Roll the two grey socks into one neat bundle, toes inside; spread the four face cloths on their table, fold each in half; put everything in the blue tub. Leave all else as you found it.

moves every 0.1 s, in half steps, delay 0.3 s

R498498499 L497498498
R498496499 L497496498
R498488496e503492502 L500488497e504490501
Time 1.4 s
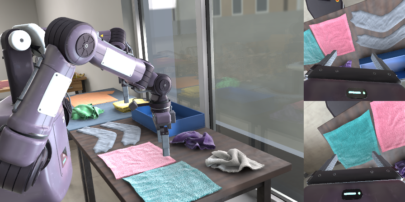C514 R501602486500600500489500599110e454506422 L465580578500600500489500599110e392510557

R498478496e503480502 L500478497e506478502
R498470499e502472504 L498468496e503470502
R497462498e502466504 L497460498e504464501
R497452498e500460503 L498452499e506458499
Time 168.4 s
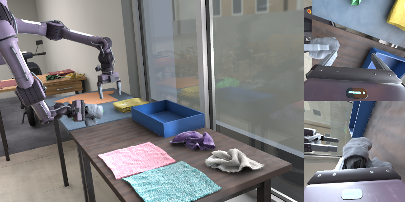C514 R416610651574524563504592460044e375557544 L435596668500600500576500565108e366499676

R500498503475492477500
R502498501473492476500
R500500500473490476500
R500500500475490477500
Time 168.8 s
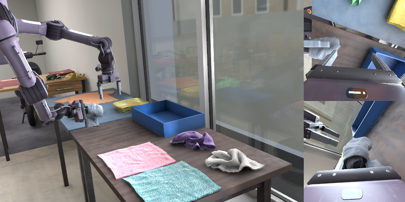C514 R416611652574523563523579444044e377556546 L435596668500600500576500565108e366499676

R500500500475492477500
R500500500473492476500
R500500500473492476500
R499498502473492476500
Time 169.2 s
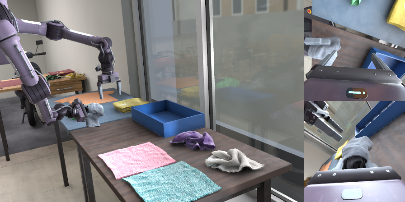C514 R416611652574522564539563433044e379555547 L435596668500600500576500565108e366499676

R500498500472492477500
R498500499474492478500
R500502500475492477500
R500500500476492478500
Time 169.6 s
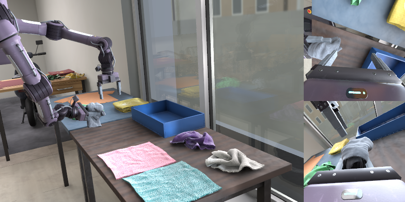C514 R417611653574521564553539425044e380554549 L435596668500600500576500565108e366499676

R498498499485496487500
hold
hold
hold
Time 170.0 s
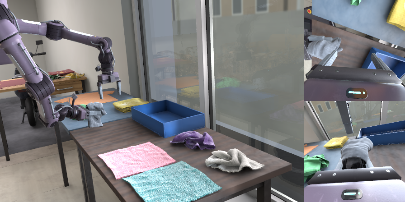C514 R417612653574521564564510423044e382553551 L435596668500600500576500565108e366499676

hold
hold
hold
hold
